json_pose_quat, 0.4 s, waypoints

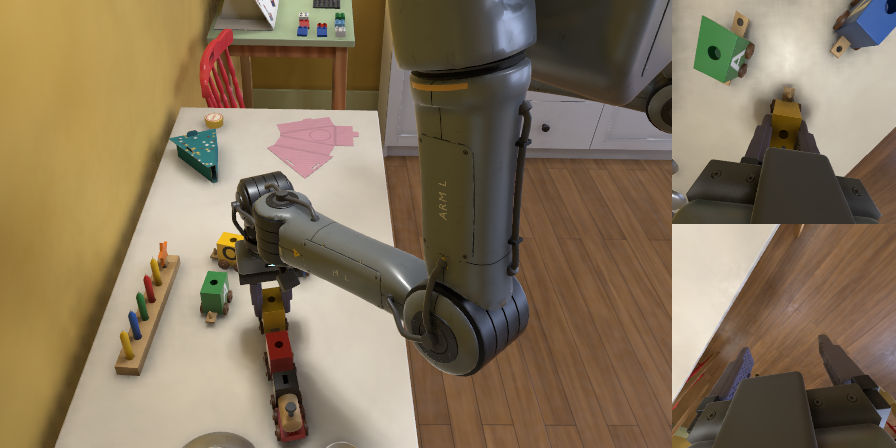R 267 -287 165, 0 0 -100, 0 -100 0, 94. L 303 203 67, 0 0 -100, -61 -79 0, 34. Base. Camera -202 679 800, 48 -60 -64, -77 -64 2
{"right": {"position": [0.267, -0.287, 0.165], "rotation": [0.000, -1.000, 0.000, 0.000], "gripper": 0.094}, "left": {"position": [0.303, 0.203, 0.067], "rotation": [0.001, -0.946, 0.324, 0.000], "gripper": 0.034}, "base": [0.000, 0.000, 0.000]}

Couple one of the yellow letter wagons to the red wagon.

{"left": {"position": [0.303, 0.204, 0.057], "rotation": [-0.001, -0.946, 0.324, -0.004], "gripper": 0.028}}
